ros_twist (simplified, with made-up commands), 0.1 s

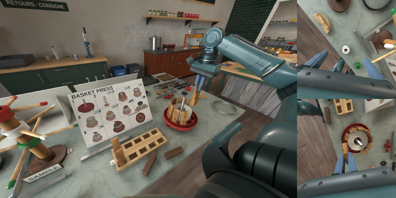R 355 -479 301, 0 0 -100, 100 0 0, 11. L 339 399 254, 0 0 -100, 68 -74 0, 110. Base. Camera 105 -45 530, 71 -42 -56, -51 -86 0

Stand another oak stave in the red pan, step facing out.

right_twist: {linear: {x: -0.012, y: -0.023, z: -0.281}, angular: {x: 0.00, y: 0.00, z: 0.00}}
right_gripper: {position: 0.000}
left_twist: {linear: {x: 0.000, y: 0.000, z: 0.000}, angular: {x: 0.00, y: 0.00, z: 0.00}}
left_gripper: {position: 0.110}
cmd_vel: {linear: {x: 0.000, y: 0.000}, angular: {z: 0.00}}
